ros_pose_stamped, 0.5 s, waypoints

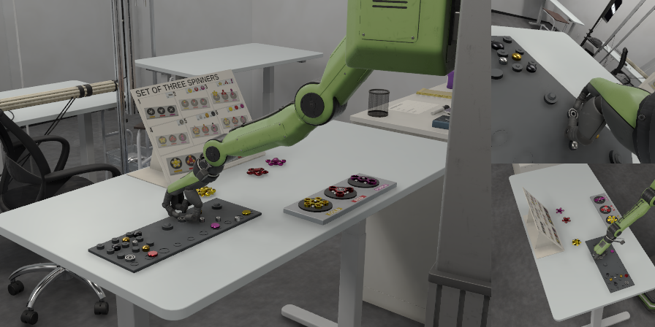R 614 -147 7, 0 0 -100, 100 2 0, 8, tips 17 30 106, 18 63 107, 7 44 71, -10 40 63. Camera -287 1113 668, 47 -82 -32, -87 -50 0
pose: {position: {x: 0.6143, y: -0.1475, z: 0.0073}, orientation: {x: 0.701, y: 0.713, z: 0.001, w: 0.002}}
gripper: {position: 0.0077}
thumb: {thumb_x: 0.0174, thumb_y: 0.0304, thumb_z: 0.1060}
index: {index_x: 0.0179, index_y: 0.0626, index_z: 0.1070}
middle: {middle_x: 0.0066, middle_y: 0.0436, middle_z: 0.0712}
ring: {ring_x: -0.0099, ring_y: 0.0401, ring_z: 0.0633}

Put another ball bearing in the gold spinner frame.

pose: {position: {x: 0.6132, y: -0.1483, z: 0.0259}, orientation: {x: 0.702, y: 0.712, z: 0.001, w: -0.001}}
gripper: {position: 0.0000}
thumb: {thumb_x: 0.0174, thumb_y: 0.0336, thumb_z: 0.1050}
index: {index_x: 0.0189, index_y: 0.0586, index_z: 0.1060}
middle: {middle_x: 0.0066, middle_y: 0.0436, middle_z: 0.0666}
ring: {ring_x: -0.0099, ring_y: 0.0406, ring_z: 0.0587}
